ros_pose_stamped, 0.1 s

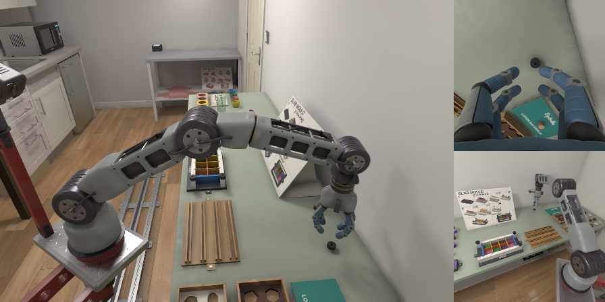R 663 -646 93, 0 2 -100, 14 -99 -1, 31, tips 18 -24 147, 18 24 147, -18 23 147, -18 -23 147. Base. Camera -8 -715 708, 73 47 -50, 54 -84 -1
pose: {position: {x: 0.6627, y: -0.6463, z: 0.0926}, orientation: {x: -0.997, y: -0.073, z: -0.002, w: 0.007}}
gripper: {position: 0.0312}
thumb: {thumb_x: 0.0182, thumb_y: -0.0236, thumb_z: 0.1465}
index: {index_x: 0.0184, index_y: 0.0236, index_z: 0.1467}
middle: {middle_x: -0.0184, middle_y: 0.0235, middle_z: 0.1469}
ring: {ring_x: -0.0184, ring_y: -0.0231, ring_z: 0.1467}
base: {forward: 0.0000, left: 0.0000, turn_left: 0.000}

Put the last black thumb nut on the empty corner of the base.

pose: {position: {x: 0.6553, y: -0.6616, z: 0.0576}, orientation: {x: -0.998, y: -0.070, z: -0.003, w: 0.005}}
gripper: {position: 0.0311}
index: {index_x: 0.0184, index_y: 0.0235, index_z: 0.1468}
middle: {middle_x: -0.0184, middle_y: 0.0236, middle_z: 0.1468}
ring: {ring_x: -0.0184, ring_y: -0.0232, ring_z: 0.1470}
